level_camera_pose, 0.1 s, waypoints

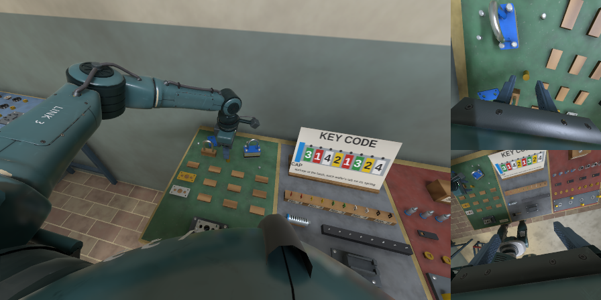R 312 36 159, 0 100 0, 97 0 -24, 110. L 10 494 442, 1 100 1, -25 1 -97, 41. Base. Head 14 48. Camera 1407, 0 74 67, 100 0 0
R578509290500600500597500476110 L503624360501600501475501403041 B500500500 E500500

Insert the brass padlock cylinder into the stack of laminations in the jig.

L503625360500600501475501403028 B501500500
